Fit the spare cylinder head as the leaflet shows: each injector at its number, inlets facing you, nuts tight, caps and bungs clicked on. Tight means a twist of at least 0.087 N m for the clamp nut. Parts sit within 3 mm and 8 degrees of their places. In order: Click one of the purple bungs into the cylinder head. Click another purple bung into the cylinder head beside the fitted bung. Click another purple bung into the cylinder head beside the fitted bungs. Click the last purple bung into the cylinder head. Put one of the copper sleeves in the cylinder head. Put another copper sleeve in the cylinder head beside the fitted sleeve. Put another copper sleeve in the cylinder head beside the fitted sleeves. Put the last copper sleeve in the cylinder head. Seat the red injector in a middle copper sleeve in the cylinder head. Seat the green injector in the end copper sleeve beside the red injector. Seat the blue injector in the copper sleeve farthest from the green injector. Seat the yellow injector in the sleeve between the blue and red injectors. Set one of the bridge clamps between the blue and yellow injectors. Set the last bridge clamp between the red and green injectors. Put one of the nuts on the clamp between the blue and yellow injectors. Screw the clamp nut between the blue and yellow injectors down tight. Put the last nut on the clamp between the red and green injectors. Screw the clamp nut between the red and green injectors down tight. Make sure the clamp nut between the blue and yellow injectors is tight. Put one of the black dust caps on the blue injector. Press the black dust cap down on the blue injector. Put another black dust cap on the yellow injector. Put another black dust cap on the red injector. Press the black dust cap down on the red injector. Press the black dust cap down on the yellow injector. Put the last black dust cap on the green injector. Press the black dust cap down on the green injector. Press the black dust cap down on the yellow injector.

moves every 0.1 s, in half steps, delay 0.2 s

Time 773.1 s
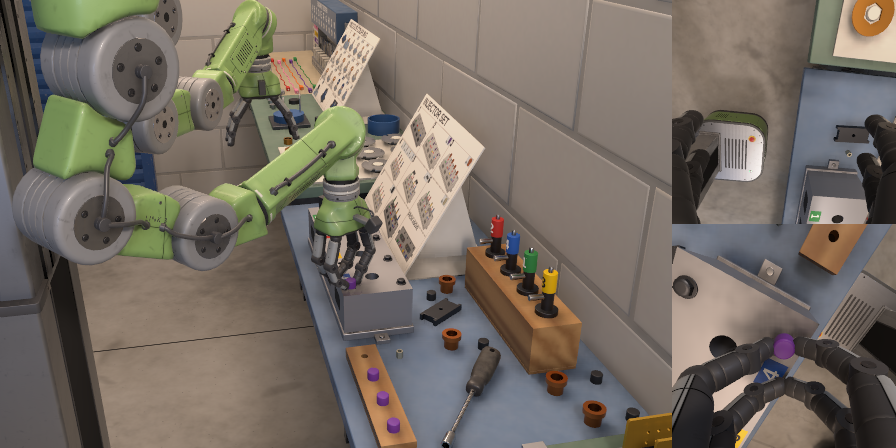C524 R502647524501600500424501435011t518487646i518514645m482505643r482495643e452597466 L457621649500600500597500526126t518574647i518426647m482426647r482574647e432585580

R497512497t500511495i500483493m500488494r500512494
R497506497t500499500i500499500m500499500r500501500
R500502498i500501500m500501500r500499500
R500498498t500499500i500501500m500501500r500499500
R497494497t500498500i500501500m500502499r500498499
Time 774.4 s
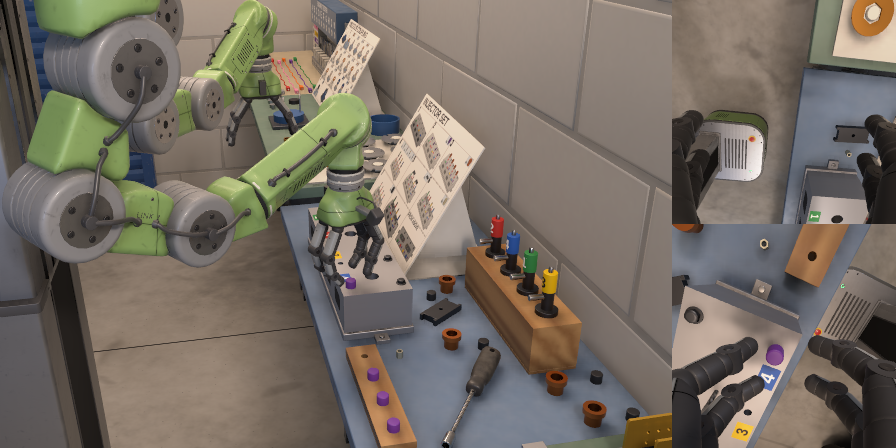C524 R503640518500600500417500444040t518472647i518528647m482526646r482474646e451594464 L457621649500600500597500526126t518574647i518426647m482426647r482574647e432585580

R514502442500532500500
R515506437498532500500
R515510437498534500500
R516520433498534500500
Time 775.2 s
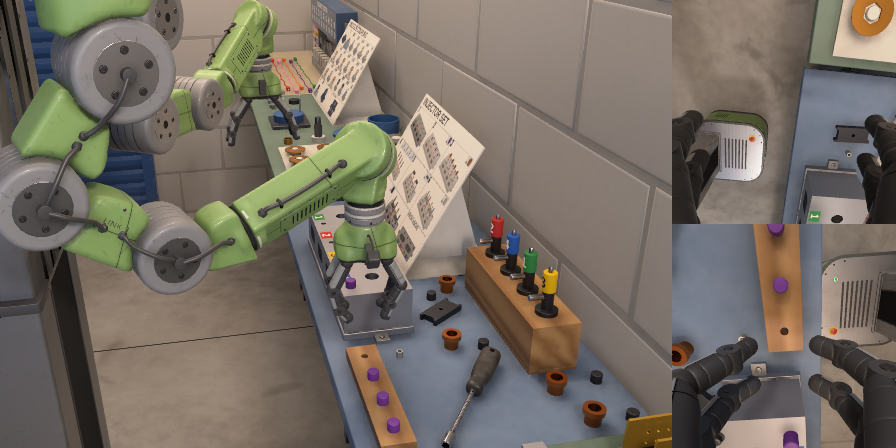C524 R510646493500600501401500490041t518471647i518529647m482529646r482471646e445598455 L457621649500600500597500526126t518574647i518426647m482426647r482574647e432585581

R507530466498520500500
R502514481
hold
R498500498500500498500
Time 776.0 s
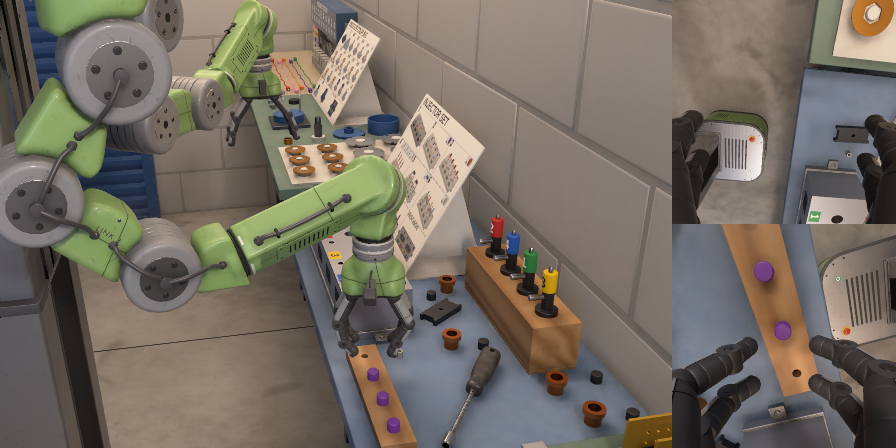C524 R512653484500600500400500508041t518471647i518529647m482529646r482471646e443603453 L457621649500600500597500526126t518574647i518426647m482426647r482574647e432585581

R500550498t500513500i500488500m500489500r500511500
R500538498t500513500i500488500m500489500r500511500
R498522498t500506500i500488500m500488500r500512500
Rt500506500i500494500m500493500r500507500
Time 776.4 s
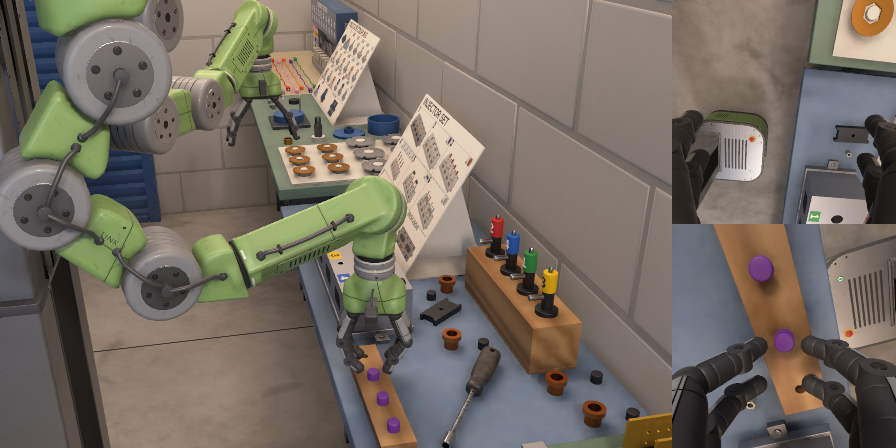C524 R512662484500600500400500508022t518482647i518520647m482521646r482479646e443606453 L457621649500600500597500526126t518574647i518426647m482426647r482574647e432585581

Rt500501500i500500499m500495500r500505500
R500502498t500503499i500497499
Rt500506497i500491497m500495498r500505498
Rt500509496i500485495m500490496r500510496
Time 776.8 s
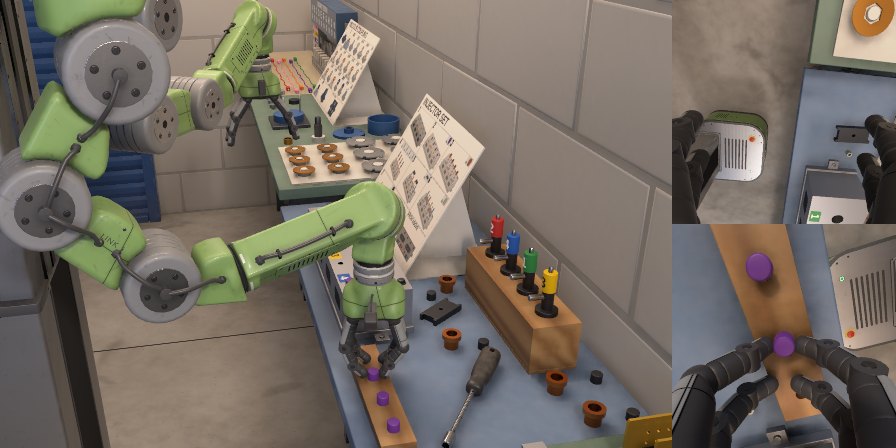C524 R513663484500600500400500508015t518486648i518517647m482513646r482487646e442607453 L457621649500600500597500526126t518574647i518426647m482426647r482574647e432585581

Rm500491496r500509496
R497498497t500509497
R497482497
R498462500
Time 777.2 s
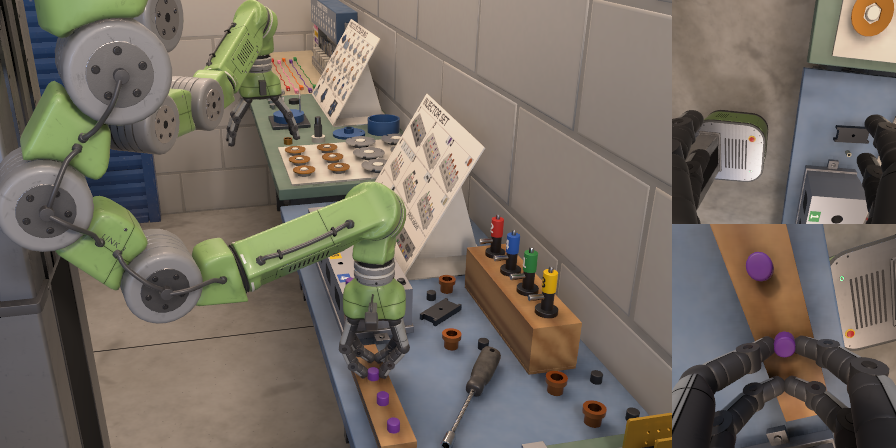C524 R513663484500600500400500508012t519487647i518515647m482506644r482494644e442607453 L457621649500600500597500526126t518574647i518426647m482426647r482574647e432585581

R496448509500496500500
R492446520500490502500
R488446538500482500500
R485444552500478500500
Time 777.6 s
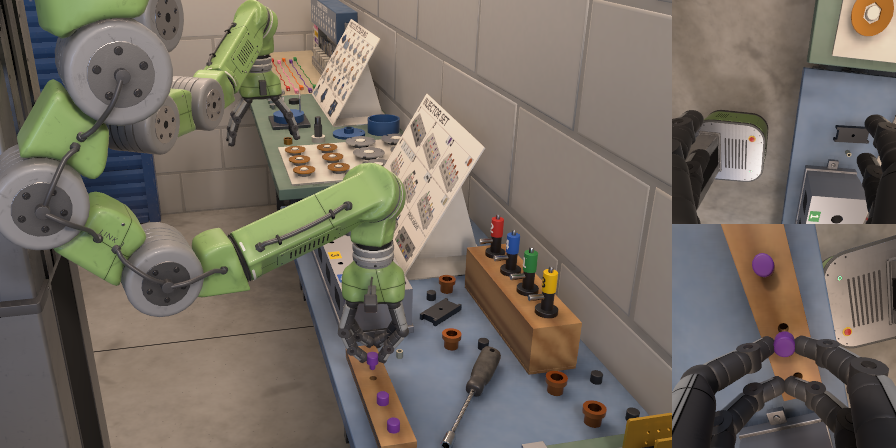C524 R512655485500600500400500506012t519487647i518515647m482506644r482494644e443605453 L457621649500600500597500526126t518574647i518426647m482426647r482574647e432585581

R483440563500472502500
R481434572500466502500
R477442581502466500500
R476454587502468500500
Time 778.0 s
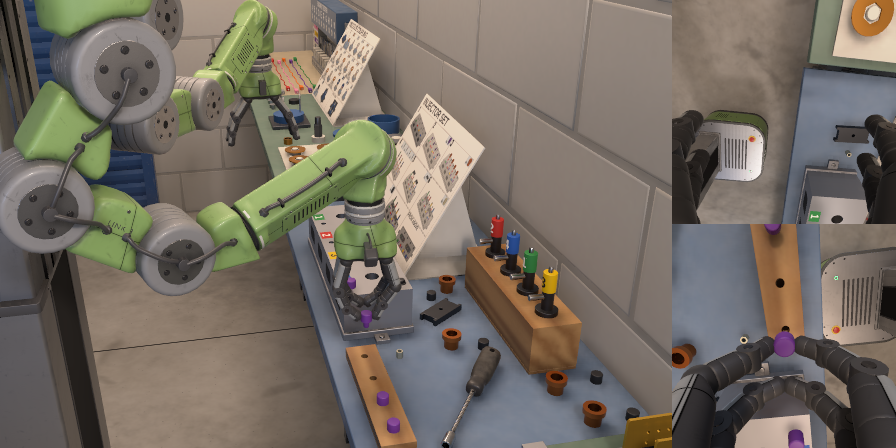C524 R509643497500600500401500487012t519487647i518515647m482506644r482494644e446599456 L457621649500600500597500526126t518574647i518426647m482426647r482574647e432585581

R475474592500468502500
R475488598500468502500
R472502603502468500500
R471508601504466499500
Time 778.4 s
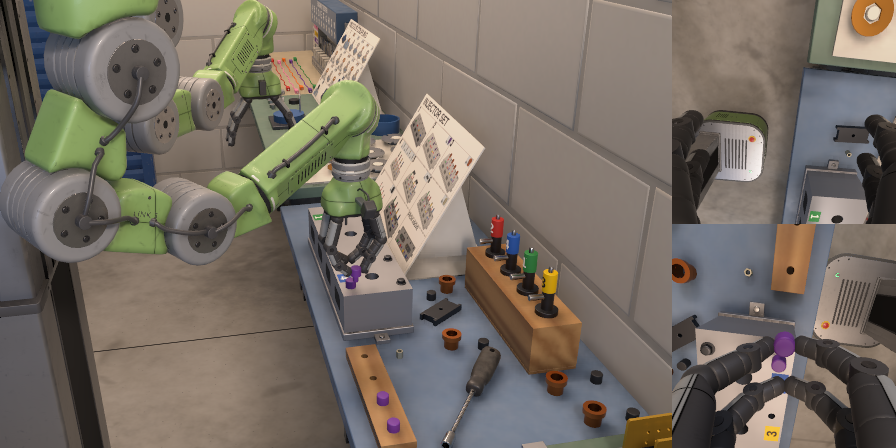C524 R504635517500600499407499464012t519487647i518515647m482506644r482494644e451593463 L457621649500600500597500526126t518574647i518426647m482426647r482574647e432585581

R474514596502468500500
R476514587502472502500
R482512567504478501500
R488510546504484499500
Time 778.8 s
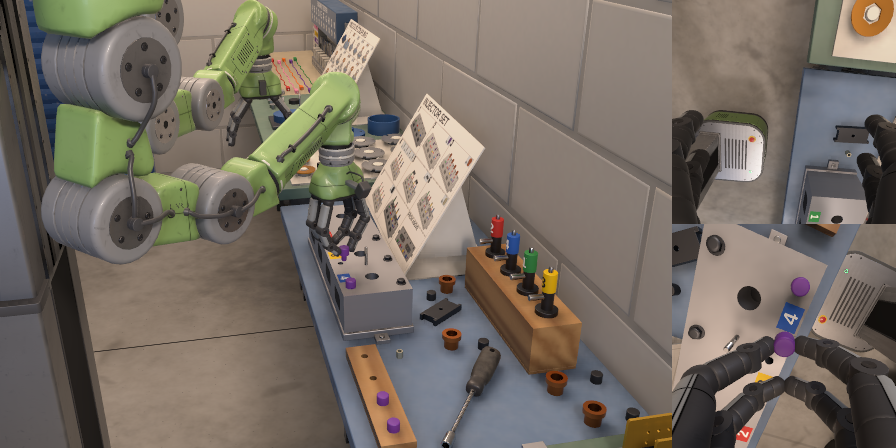C524 R498637541500600498419499441012t519487647i518515647m482506644r482494644e457592479 L457621649500600500597500526126t518574647i518426647m482426647r482574647e432585580

R493506522
hold
R499498496502500500500
hold
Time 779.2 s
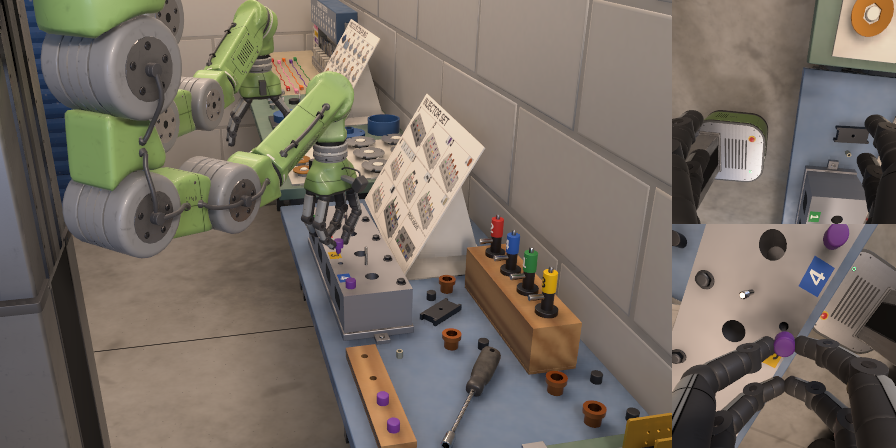C524 R497639548500600499424499435012t519487647i518515647m482506644r482494644e458592483 L457621649500600500597500526126t518574647i518426647m482426647r482574647e432585580

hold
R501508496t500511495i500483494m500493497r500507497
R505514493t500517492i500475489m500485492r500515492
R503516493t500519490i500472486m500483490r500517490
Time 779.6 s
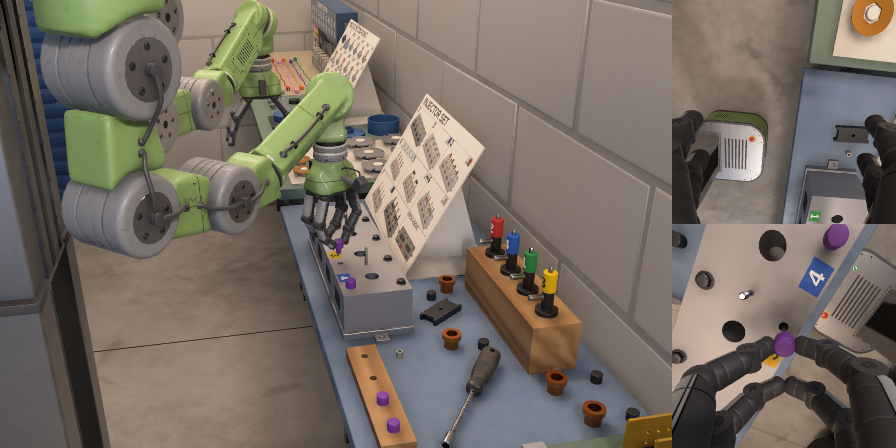C524 R497639547500600500424500435012t519487647i518515647m482506644r482494644e458592483 L457621649500600500597500526126t518574647i518426647m482426647r482574647e432585580

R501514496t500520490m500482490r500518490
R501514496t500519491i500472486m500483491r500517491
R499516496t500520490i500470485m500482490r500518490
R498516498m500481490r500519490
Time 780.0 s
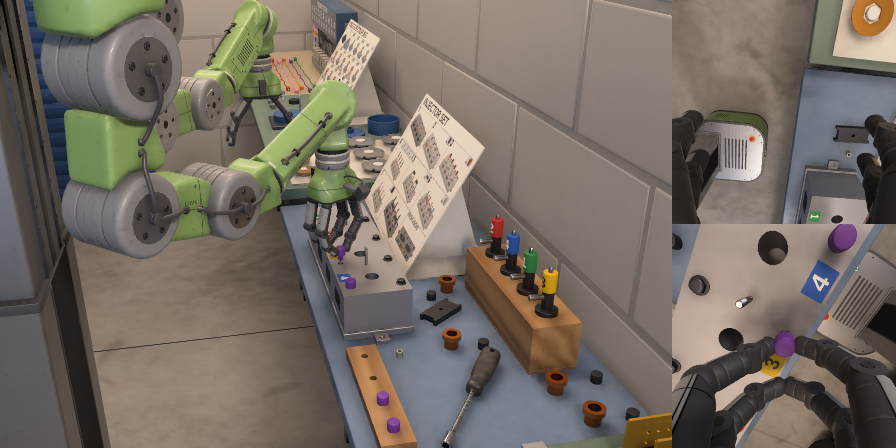C524 R498643546500600500424500435011t519488646i518515647m482505643r482495643e458595482 L457621649500600500597500526126t518574647i518426647m482426647r482574647e432585580

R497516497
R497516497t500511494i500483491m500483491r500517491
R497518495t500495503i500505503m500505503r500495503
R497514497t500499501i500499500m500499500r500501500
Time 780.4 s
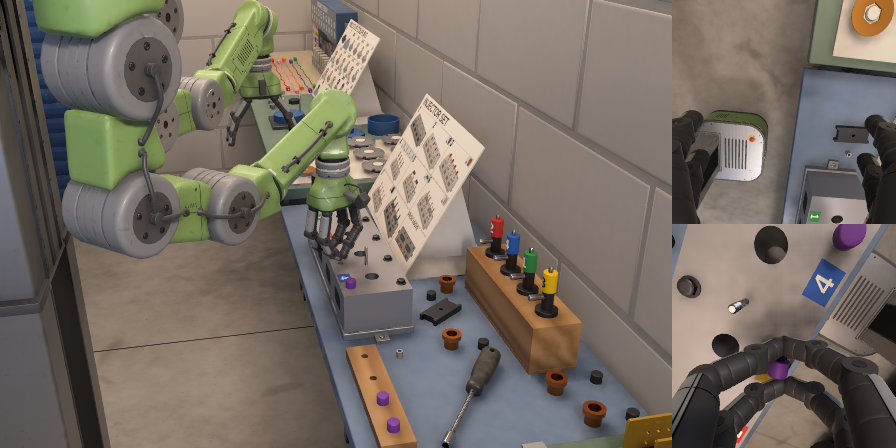C524 R498646546500600500424500435000t519495644i518505643m482505643r482495643e457596482 L457621649500600500597500526126t518574647i518426647m482426647r482574647e432585580

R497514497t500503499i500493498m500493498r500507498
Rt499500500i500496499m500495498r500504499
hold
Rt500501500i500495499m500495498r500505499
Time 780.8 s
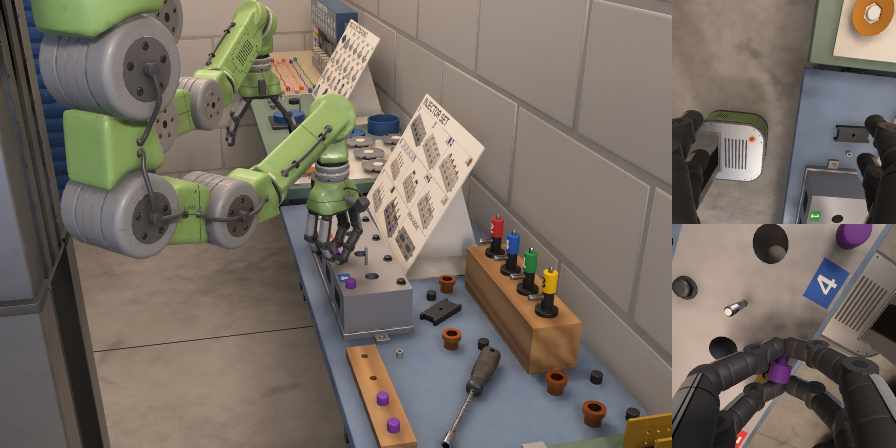C524 R498647546501600500424501435000t519494644i518506644m482506645r482494644e457597481 L457621649500600500597500526126t518574647i518426647m482426647r482574647e432585580

Rt500503500i500494498m500493497r500506498
Ri500493498
R497508497t500497501i500500499m500500499r500499500
R498502498t500485502i500513502m500513501r500487502
R498498498t500478502i500521502m500521502r500478502
R500494498t500477502i500523502m500520502r500477502
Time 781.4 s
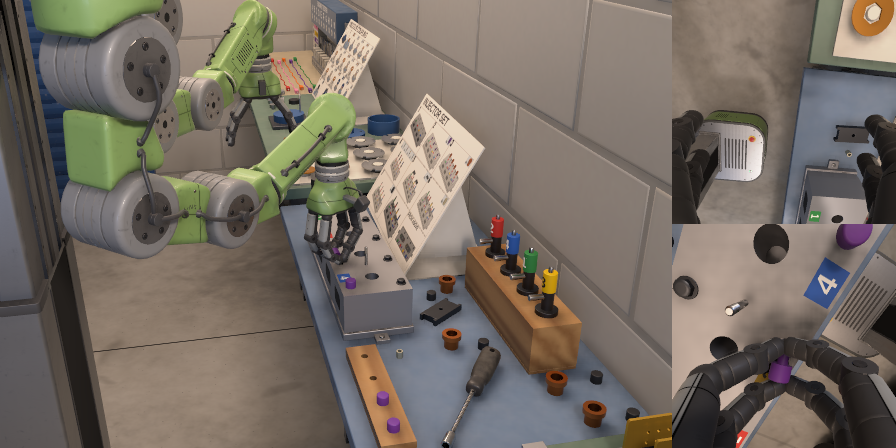C524 R498647546501600500424501435000t519494644i518506644m482507645r482494644e457597482 L457621649500600500597500526126t518574647i518426647m482426647r482574647e432585580

Rt500483501i500519501m500513501r500480501
R497496497t500494500i500513500r500487500
R497494497t500500501i500503500r500498500
R498490498t500503500i500498500r500503500
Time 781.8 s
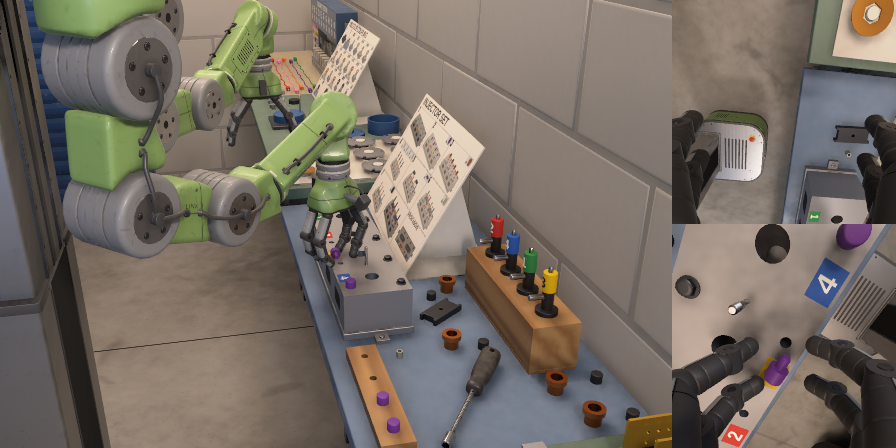C524 R498646547500600500424500435042t519470646i518528646m482527647r482472646e457597482 L457621649500600500597500526126t518574647i518426647m482426647r482574647e432585580

R500484498i500496500
R500478498
R500478498
R498480498i500499500
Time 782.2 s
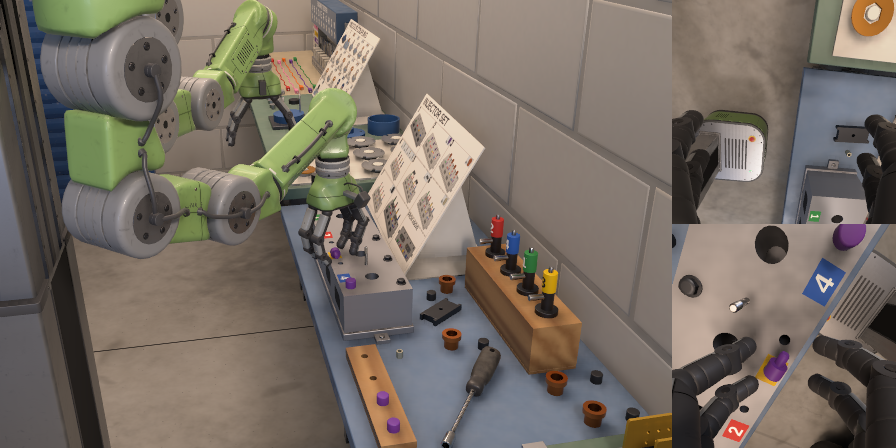C524 R498645546500600500424500435044t519471647i518531646m482529647r482470646e458596482 L457621649500600500597500526126t518574647i518426647m482426647r482574647e432585580

R498486498
hold
hold
R487498489
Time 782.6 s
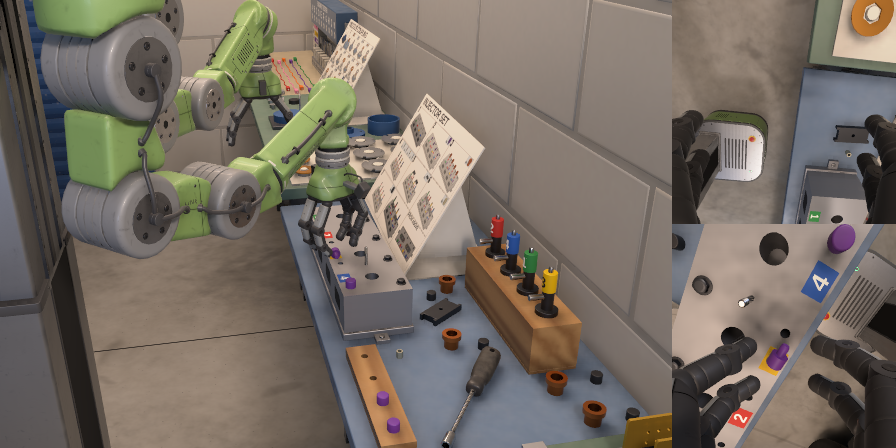C524 R498641547500600500424500435043t519471646i518530646m482529647r482471646e458594482 L457621649500600500597500526126t518574647i518426647m482426647r482574647e432585580

R477500479
R474500475
R477500479
R482504485
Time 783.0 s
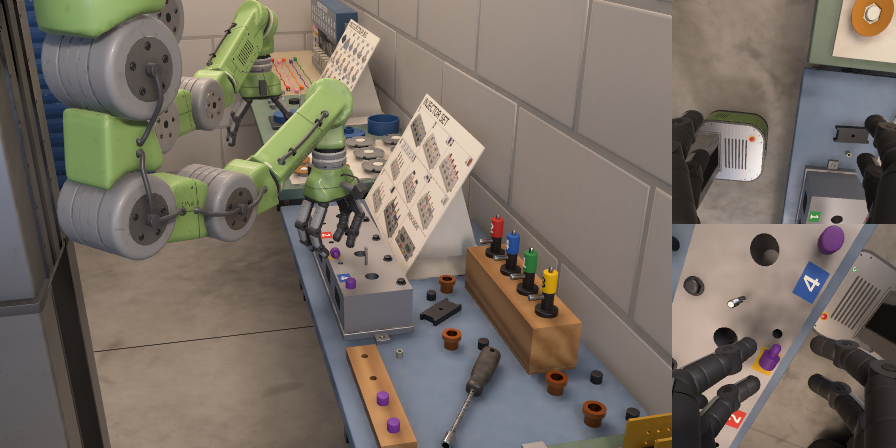C524 R496641545500600500424500435042t519471646i518529646m482529647r482471646e456594480 L457621649500600500597500526126t518574647i518426647m482426647r482574647e432585580

R490508492
R497512497e497500497
R500514498
R497516497
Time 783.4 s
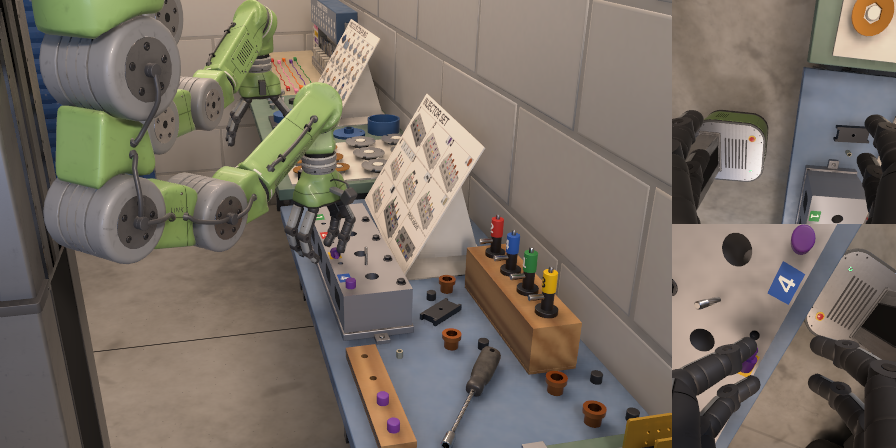C524 R492642542500600500424500435042t519471646i518529646m482529647r482471646e454596477 L457621649500600500597500526126t518574647i518426647m482426647r482574647e432585580

R497514497
R497514495
R499512496
hold
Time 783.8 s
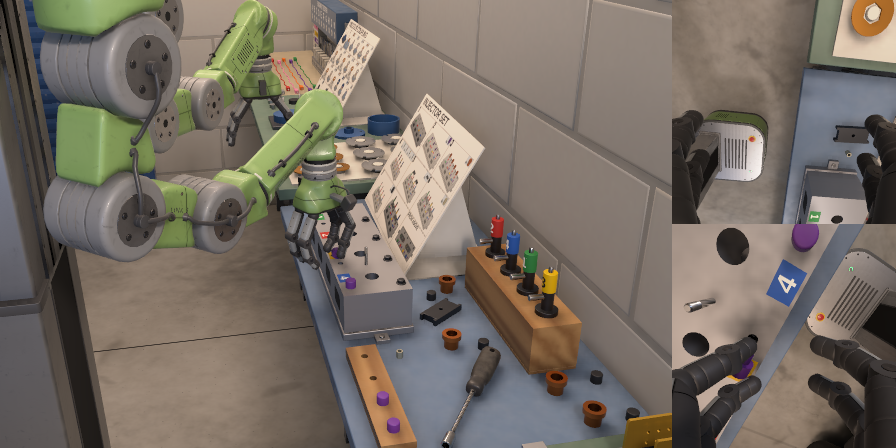C524 R492645542500600500424500435042t519471646i518529646m482529647r482471646e453597476 L457621649500600500597500526126t518574647i518426647m482426647r482574647e432584580

hold
R498490498
R498480498
R500472500
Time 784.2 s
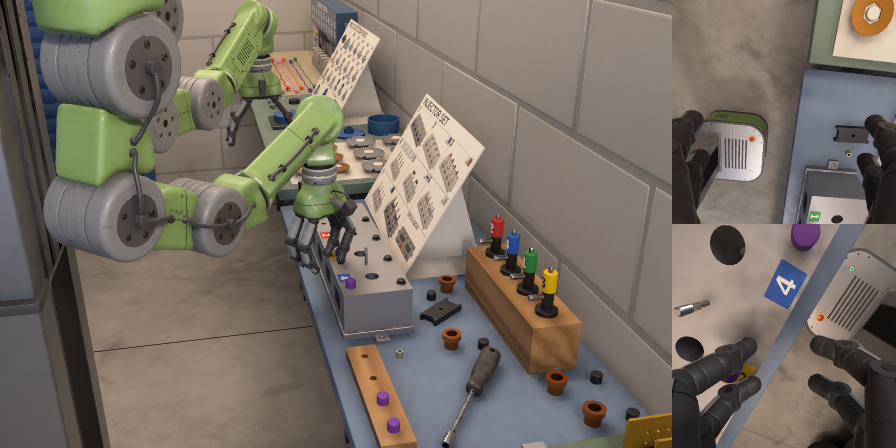C524 R492647541500600500424500435042t519471646i518529646m482529647r482472646e453597476 L457621649500600500597500526126t518574647i518426647m482426647r482574647e432584580

R502470500
R510470508
R520474516
R525480521
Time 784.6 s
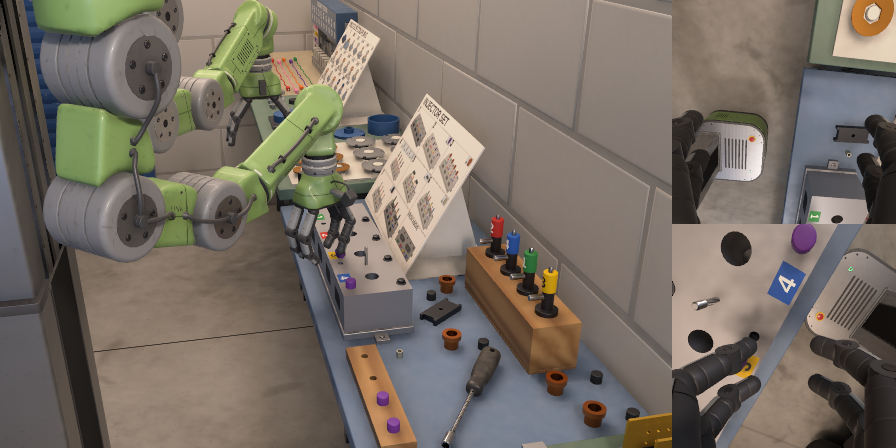C524 R492642542500600500424500435042t519471646i518529646m482529647r482471646e454595477 L457621649500600500597500526126t518574647i518426647m482426647r482574647e432584580

R523486520
R515492511
hold
hold
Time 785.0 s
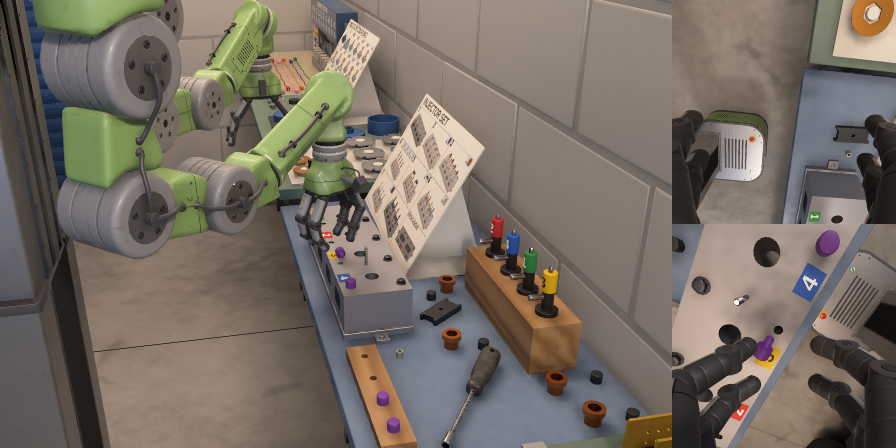C524 R497637546500600500424499435042t519471646i518529646m482529647r482471646e457592482 L457621649500600500597500526126t518574647i518426647m482426647r482574647e432585580

hold
hold
hold
R498500498
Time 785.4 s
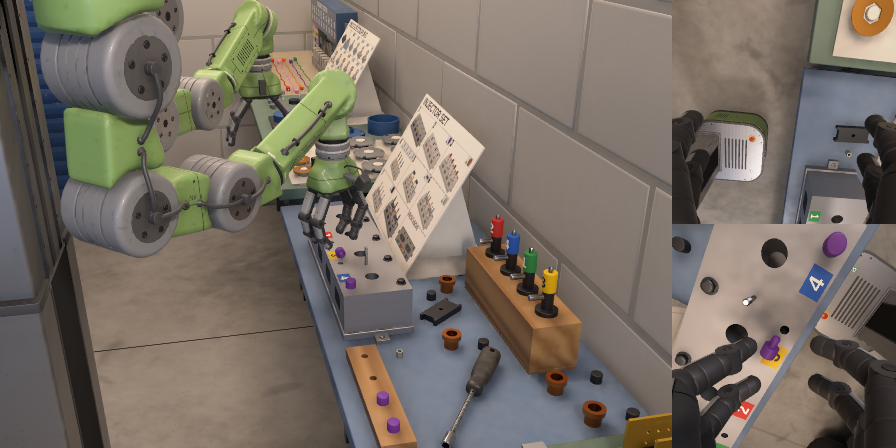C524 R498637546500600500424500435042t519471646i518529646m482529647r482471646e458591482 L457621649500600500597500526126t518574647i518426647m482426647r482574647e432584580

hold
hold
hold
R499498506500514500500t500505500i500496500m500495500r500504500
R501498514500530500500
